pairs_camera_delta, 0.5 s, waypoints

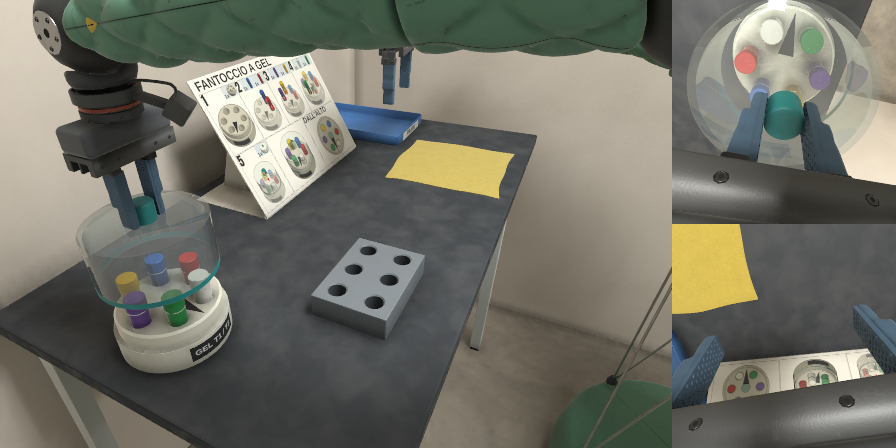R 121 -268 882, 3 85 53, -37 50 -78, 110. L -236 -16 542, 3 85 53, -47 48 -74, 29. Base. Camera 474, -3 -85 -53

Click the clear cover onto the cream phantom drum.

R: position x=-1 y=+1 z=+0 | L: position x=+0 y=+39 z=+26 grip=-29 | base forward=+0 left=+0 turn_left=+0.0
